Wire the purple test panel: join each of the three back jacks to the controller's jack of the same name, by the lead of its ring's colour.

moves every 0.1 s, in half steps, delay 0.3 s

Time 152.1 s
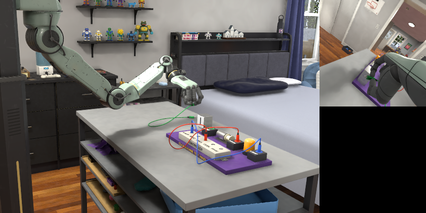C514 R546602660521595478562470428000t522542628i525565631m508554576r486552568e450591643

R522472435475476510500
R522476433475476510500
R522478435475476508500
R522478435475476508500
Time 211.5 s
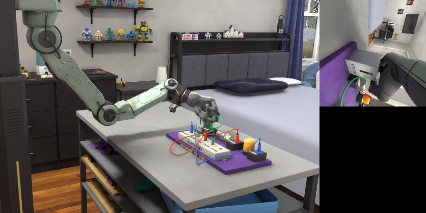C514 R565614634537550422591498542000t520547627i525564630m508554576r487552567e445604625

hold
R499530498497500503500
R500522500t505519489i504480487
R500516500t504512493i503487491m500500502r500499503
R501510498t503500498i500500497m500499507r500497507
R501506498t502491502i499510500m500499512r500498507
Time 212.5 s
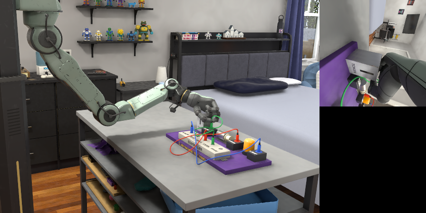C514 R565615634536550422591500542000t522542628i524570630m508553586r487549574e445604625

R494484509t500497500i500502500
R485466517
R474450518502500501500t500499500
R453444504506500502500t500497500i499504500
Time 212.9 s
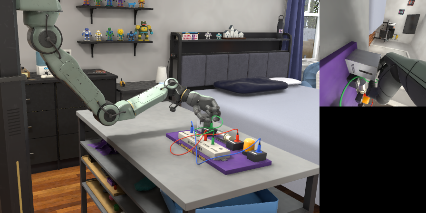C514 R564613635537550421591500542009t522536629i524576630m508553589r487548580e445604625

R434446484507502504500t500493500i499507500
R426452468507502504500t500490500i499509500
R425458461505502503500t499489503i498510503
R426460459505502503500t497490508i497510508
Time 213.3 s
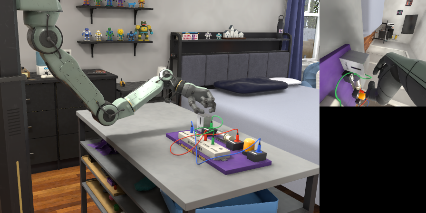C514 R555601636536553423591499542016t522532629i523581631m508553589r487548580e442606626

R427460462505502505500t496493509i498508509
R438462469503502505500t498496506i499504505
R452470479501502502500t497499502
R470480490t498500501
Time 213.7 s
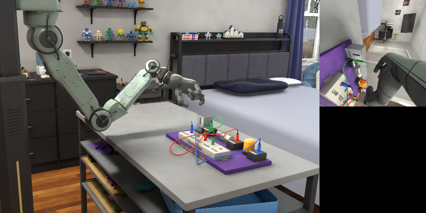C514 R538592628535558426591499542036t520518636i520595639m508553589r487548580e435611622

R483488495t501499500
R493494496
hold
Rt501500500
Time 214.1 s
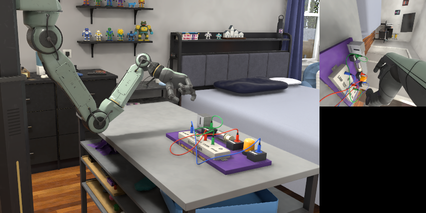C514 R531587625535558427591499542038t517517639i520596640m508553589r487548580e434612621

hold
hold
hold
hold
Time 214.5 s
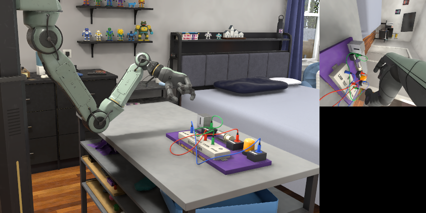C514 R530587625534558426591500542039t520517639i520596640m508553589r487548580e434612621

hold
hold
hold
hold
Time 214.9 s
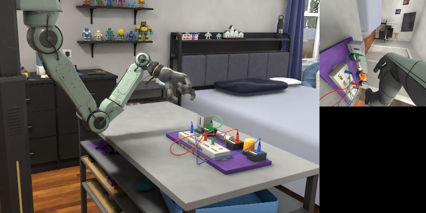C514 R530587625534558426591500542039t520517639i520596640m508553589r487548580e434612621

hold
hold
hold
hold
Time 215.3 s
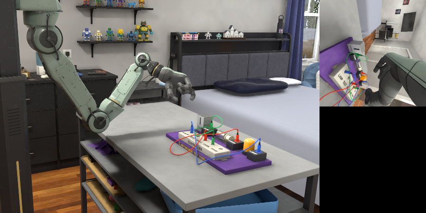C514 R530587625534558426591500542039t520517639i520596640m508553589r487548580e434612622

done
